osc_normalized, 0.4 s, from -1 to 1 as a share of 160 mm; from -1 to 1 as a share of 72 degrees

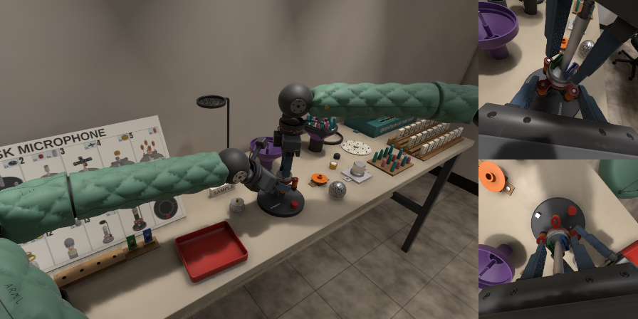R 707 -88 129, 0 0 -100, -93 36 0, 44. L 699 -64 89, 26 -78 -57, -95 -32 0, 66. Camera 104 273 587, 80 -28 -54, -31 -95 4

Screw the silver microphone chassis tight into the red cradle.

[0.000, 0.003, 0.001, 0.000, 0.002, 0.131, 0.87, 0.000, 0.000, 0.000, 0.000, 0.000, 0.000, -0.03]
